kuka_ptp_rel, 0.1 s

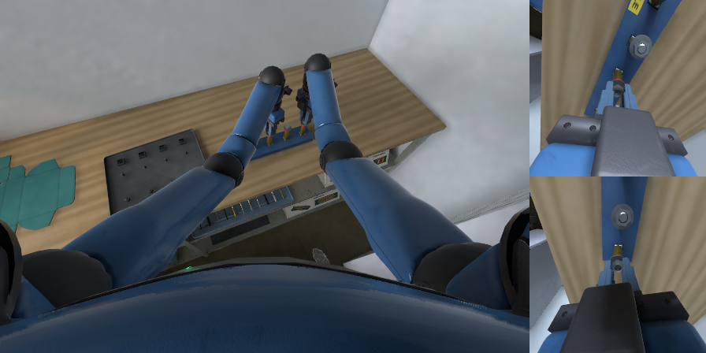R joints -4 49 53 0 -102 -121, 695 -173 112, -1 0 -100, 81 58 -1, 18. L joints -24 49 54 0 -103 149, 643 -31 110, 0 0 -100, 81 58 0, 18. Torso joints 649. Base. Camera 95 -1 756, 47 -1 -88, -2 -100 0

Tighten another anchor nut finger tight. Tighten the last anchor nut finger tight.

R: PTP_REL {A1 0.00, A2 -0.17, A3 0.30, A4 0.02, A5 0.02, A6 12.50}
R: GRIP(0.1)
L: PTP_REL {A1 0.00, A2 -0.01, A3 0.02, A4 -0.01, A5 0.03, A6 -12.51}
L: GRIP(0.1)
